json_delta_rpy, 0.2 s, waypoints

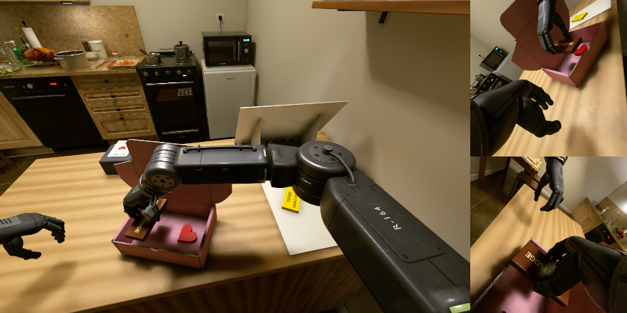R 436 208 965, -1 -1 -100, 26 97 -1, 45, tips 13 10 105, 18 67 105, 3 67 105, -10 67 102, -23 62 92. L 372 408 965, 0 0 -100, -82 57 0, 30, tips 12 -18 104, 18 -61 106, 3 -61 105, -10 -61 103, -23 -63 91. Base. Head -4 39. Camera 139 -2 1395, 77 -5 -63, -7 -100 0

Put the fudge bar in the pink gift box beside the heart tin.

{"right": {"position": {"x": 2.8, "y": 6.1, "z": 0.5}, "rotation": {"roll": 0.7, "pitch": -0.5, "yaw": 0.8}, "grip": 0.37, "thumb": {"thumb_x": 0.8, "thumb_y": 23.8, "thumb_z": -4.7}, "index": {"index_x": -0.3, "index_y": -13.2, "index_z": -2.0}, "middle": {"middle_x": 0.1, "middle_y": -8.1, "middle_z": -1.8}, "ring": {"ring_x": -0.4, "ring_y": -4.1, "ring_z": -0.4}, "little": {"little_x": 0.1, "little_y": -0.1, "little_z": 0.0}}, "left": {"position": {"x": -0.4, "y": -0.9, "z": 0.5}, "rotation": {"roll": -0.1, "pitch": -0.3, "yaw": -0.1}, "grip": 0.38, "thumb": {"thumb_x": 0.1, "thumb_y": 0.2, "thumb_z": 0.0}, "index": {"index_x": 0.0, "index_y": 0.3, "index_z": 0.0}, "middle": {"middle_x": 0.0, "middle_y": -0.1, "middle_z": 0.0}, "ring": {"ring_x": 0.0, "ring_y": -0.2, "ring_z": 0.0}, "little": {"little_x": 0.0, "little_y": -0.2, "little_z": 0.0}}, "base": {"forward": 0.2, "left": -0.5, "turn_left": 0.0}}
